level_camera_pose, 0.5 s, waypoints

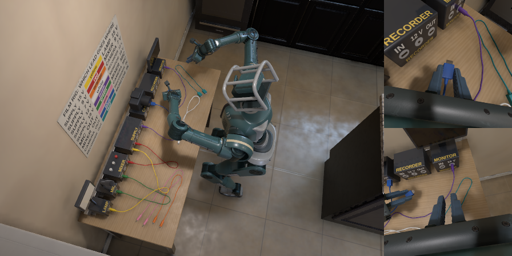R 4 1447 1218, -59 79 16, 26 0 97, 12. L -113 1583 1068, -16 70 69, 98 0 22, 21. Base. Camera 2429, 2 89 45, 100 -2 0
R501862554441579516526500597012 L472896517484570569598500522021 B500500500

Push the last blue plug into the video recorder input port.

L471891516462570560584500554000
